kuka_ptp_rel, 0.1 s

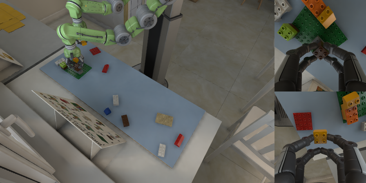R joints -8 -21 71 63 119 149 125, 468 -146 106, 0 0 -100, 100 3 0, 25, tips 18 -20 146, 18 21 146, -18 5 140, -18 -5 141. L joints -19 33 8 68 128 137 124, 591 25 76, 2 -1 -100, -92 38 -2, 13, tips 20 15 145, 18 -14 146, -18 -15 145, -18 18 146. Torso joints 661. Base. Camera 743 884 919, -36 -46 -81, -83 55 6

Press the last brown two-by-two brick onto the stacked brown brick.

R: PTP_REL {A1 -0.01, A2 -0.31, A3 1.78, A4 -0.93, A5 -1.21, A6 1.43, A7 -1.20}
R: GRIP(9.9)
L: PTP_REL {A1 0.02, A2 -0.12, A3 0.98, A4 0.12, A5 -1.41, A6 1.92, A7 -1.43}
L: GRIP(36.2)
